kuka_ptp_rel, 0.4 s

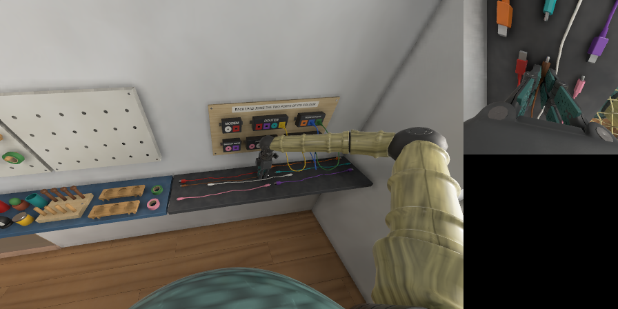R joints 97 50 63 103 -91 -67 142, 733 -274 738, 1 0 -100, -100 -1 -1, 11. Torso joints 575. Base. Camera 134 -12 1433, 76 -10 -65, -13 -99 0

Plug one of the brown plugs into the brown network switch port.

PTP_REL {A1 1.47, A2 0.71, A3 -0.09, A4 1.38, A5 0.54, A6 -0.85, A7 0.36}
GRIP(0.0)
